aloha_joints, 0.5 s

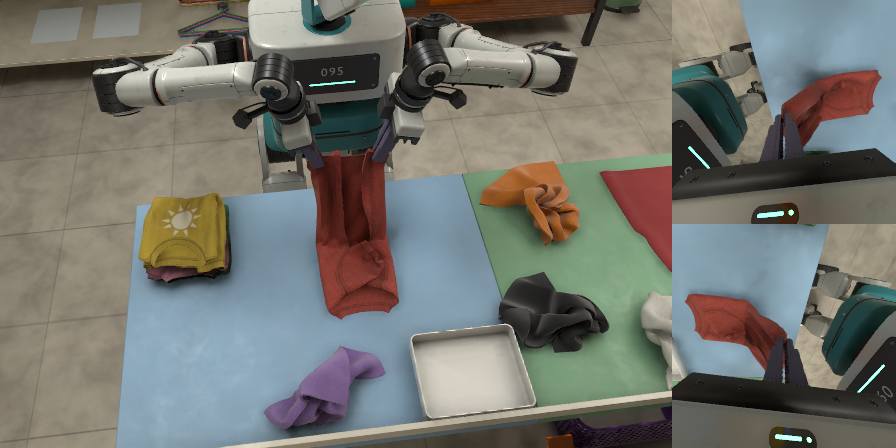R joints 119 34 -86 105 -50 90 -15, 341 -56 192, -14 26 -96, -99 -3 14, 5. L joints 110 35 -75 106 -55 97 -11, 341 72 191, -14 -26 -96, 99 -3 -13, 5. Torso joints 210. Base. Camera 1194 -113 1115, -60 7 -80, 12 99 -1
[1.915, 0.619, -1.305, 1.849, -0.954, 1.695, -0.198, 0.04, 2.074, 0.593, -1.502, 1.827, -0.864, 1.573, -0.259, 0.04, 0.210, 0.000, 0.000, 0.000]

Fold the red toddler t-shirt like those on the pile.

[1.973, 0.582, -1.269, 1.756, -0.902, 1.768, -0.196, 0.00, 2.120, 0.562, -1.461, 1.737, -0.814, 1.653, -0.262, 0.00, 0.210, 0.000, 0.000, 0.000]
